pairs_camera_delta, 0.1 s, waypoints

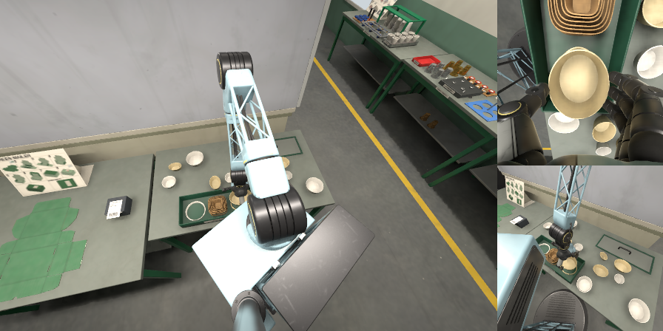R -51 189 1140, -1 52 85, -19 -84 51, 106, tips 0 -68 176, 30 57 178, 0 61 178, -30 57 178. Base. Camera 1185, 0 -53 -85

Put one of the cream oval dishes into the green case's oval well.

position x=-1 y=+31 z=+44 grip=-14 thumb thumb_x=+0 thumb_y=+7 thumb_z=+0 index index_x=+0 index_y=-3 index_z=+0 middle middle_x=+0 middle_y=-4 middle_z=+1 ring ring_x=+0 ring_y=-3 ring_z=+0 | base forward=+0 left=+0 turn_left=+0.0
